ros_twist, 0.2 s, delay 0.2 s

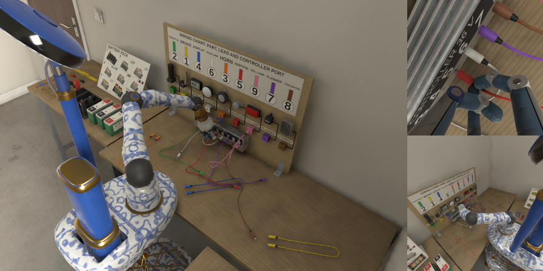R 604 81 62, 28 -24 -93, -96 -8 -27, 14, tips 0 28 101, 9 2 134, -8 2 134. Base. Camera -415 -755 1236, 56 50 -66, 67 -74 1

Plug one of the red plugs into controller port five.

twist: {linear: {x: 0.029, y: 0.001, z: 0.002}, angular: {x: 0.02, y: -0.14, z: 0.04}}
gripper: {position: 0.000}
thumb: {thumb_x: 0.000, thumb_y: 0.000, thumb_z: 0.000}
index: {index_x: 0.000, index_y: 0.000, index_z: 0.000}
middle: {middle_x: 0.000, middle_y: 0.000, middle_z: 0.000}
cmd_vel: {linear: {x: 0.000, y: 0.000}, angular: {z: 0.00}}
